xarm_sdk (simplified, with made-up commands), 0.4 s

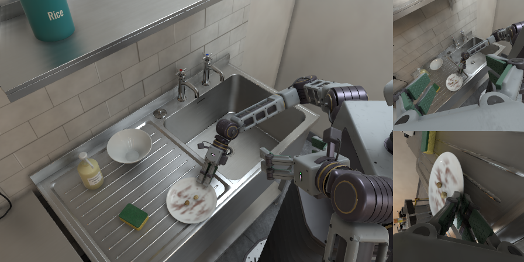R 492 -213 307, 40 63 -66, -35 -57 -75, 6. L 321 64 859, 24 -80 -55, -96 -28 -1, 112. Camera 523 494 1414, 0 -66 -75, -100 -1 1
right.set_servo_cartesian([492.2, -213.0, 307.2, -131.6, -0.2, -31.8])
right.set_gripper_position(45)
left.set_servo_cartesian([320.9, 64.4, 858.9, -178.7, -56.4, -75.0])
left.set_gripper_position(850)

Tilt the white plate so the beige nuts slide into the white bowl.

right.set_servo_cartesian([488.8, -217.7, 306.3, -130.1, -0.2, -31.8])
right.set_gripper_position(0)
left.set_servo_cartesian([321.2, 64.8, 858.8, -178.6, -56.4, -75.1])
